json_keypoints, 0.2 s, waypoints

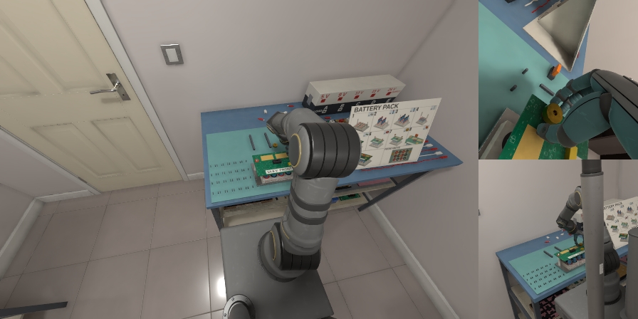R 414 -171 100, 1 0 -100, -17 -99 0, 28, tips 15 20 104, 18 61 105, 2 60 105. Base. Camera 13 145 651, 60 -11 -80, -18 -98 0
{"arm": {"points": [413.4, -170.9, 219.9, 418.3, -147.7, 99.9, 410.3, -194.7, 99.9], "thumb": [15.0, 20.3, 104.1], "index": [18.0, 60.8, 105.3], "middle": [2.3, 60.4, 104.8]}, "base": [0.0, 0.0, 0.000]}

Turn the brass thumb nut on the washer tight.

{"arm": {"points": [413.9, -171.9, 220.0, 418.6, -145.9, 99.9, 409.7, -198.4, 100.0], "thumb": [13.9, 17.3, 104.1], "index": [17.7, 62.5, 105.0], "middle": [3.5, 62.9, 104.6]}, "base": [-0.1, 0.0, 0.000]}
